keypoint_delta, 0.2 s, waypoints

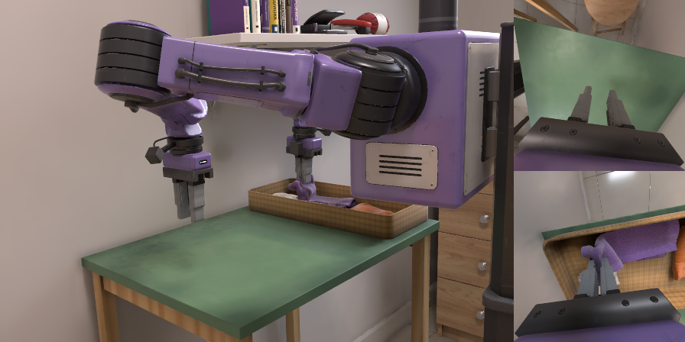R 121 326 1490, -4 100 4, 72 6 -69, 11. L -143 278 996, 0 100 0, -73 0 68, 30. Base. Camera 1185, -1 20 98, 100 5 0

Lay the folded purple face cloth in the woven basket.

R479535523507501493497500502 L499500500501500499501499499
